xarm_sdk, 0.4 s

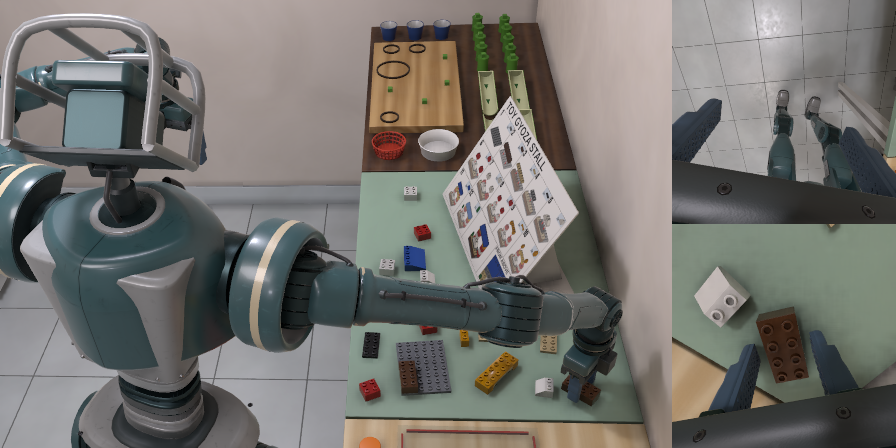R 389 -621 22, 0 0 -100, 94 -35 0, 47. L 428 213 353, 0 0 -100, 0 -100 0, 110. Base. Camera -623 -616 1257, 69 32 -65, 38 -92 -6
right.set_servo_cartesian([388.5, -621.0, 21.9, -179.8, 0.1, 69.8])
right.set_gripper_position(367)
left.set_servo_cartesian([428.5, 213.1, 353.0, 179.9, 0.1, 0.0])
left.set_gripper_position(850)
base.move(0.0, 0.0, 0.0)

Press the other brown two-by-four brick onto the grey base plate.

right.set_servo_cartesian([388.9, -620.8, 17.1, -180.0, 0.1, 69.8])
left.set_servo_cartesian([428.6, 213.3, 353.2, 179.9, 0.0, 0.0])
